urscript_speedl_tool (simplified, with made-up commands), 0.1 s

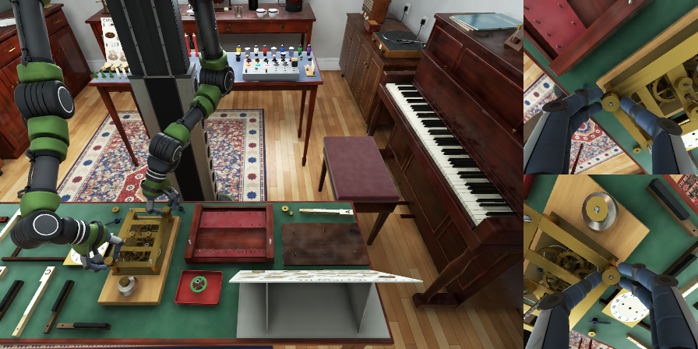R -459 750 398, 0 100 -1, -75 -1 -66, 22, tips 0 -21 145, 12 18 146, -12 18 147. L -334 749 586, 1 100 1, -67 2 -74, 24, tips 0 22 145, 12 -20 147, -12 -19 147. Base. Camera 1655, -1 71 71, 100 1 0

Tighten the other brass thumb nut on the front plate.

right: speedl(in_tool([0.000, 0.000, 0.000, 0.00, 0.00, 0.00]), a=5)
right: rq_move(225)
right: set_thumb([0.000, 0.000, 0.000])
right: set_index([0.000, 0.000, 0.000])
right: set_middle([0.000, 0.000, 0.000])
left: speedl(in_tool([0.000, 0.000, 0.000, 0.00, 0.00, 0.00]), a=5)
left: rq_move(215)
left: set_thumb([0.000, 0.000, 0.000])
left: set_index([0.000, 0.000, 0.000])
left: set_middle([0.000, 0.000, 0.000])
set_base([0.000, 0.000, 0.00])
